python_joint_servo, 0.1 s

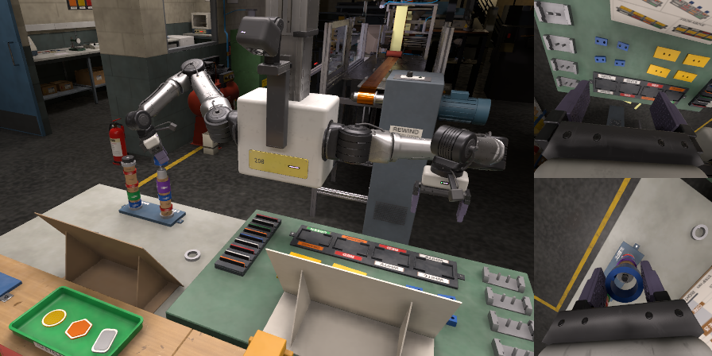R joints 66 142 -90 134 109 -86 36, 33 -511 291, -28 31 -91, 74 67 0, 52. L joints 94 106 -70 133 105 -108 29, 250 480 405, 0 0 -100, 0 -100 0, 94. Torso joints 387. Base. Camera 1129 382 865, -83 -34 -44, -38 92 2
right.servo_j([1.152, 2.470, -1.566, 2.338, 1.907, -1.502, 0.628])
right.gripper.move(0.052)
left.servo_j([1.638, 1.846, -1.226, 2.314, 1.840, -1.882, 0.507])
left.gripper.move(0.094)
torso.move(0.387)
base.move(0.000, 0.000, 0.000)

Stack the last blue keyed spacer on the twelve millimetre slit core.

right.servo_j([1.155, 2.453, -1.608, 2.330, 1.880, -1.471, 0.636])
right.gripper.move(0.042)
